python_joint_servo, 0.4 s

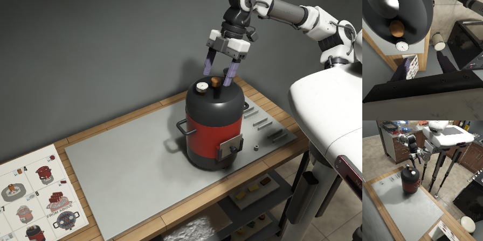R joints 34 116 -52 108 -40 91 156, 495 251 436, -19 37 -91, -89 -46 -1, 70. Torso joints 679. Base. Camera -205 546 956, 71 -18 -68, -28 -96 -3
arm.servo_j([0.600, 2.023, -0.908, 1.881, -0.699, 1.583, 2.719])
arm.gripper.move(0.070)
torso.move(0.679)
base.move(0.000, 0.000, 0.000)

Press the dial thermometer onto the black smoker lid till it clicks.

arm.servo_j([0.645, 2.039, -0.835, 1.927, -0.639, 1.588, 2.767])
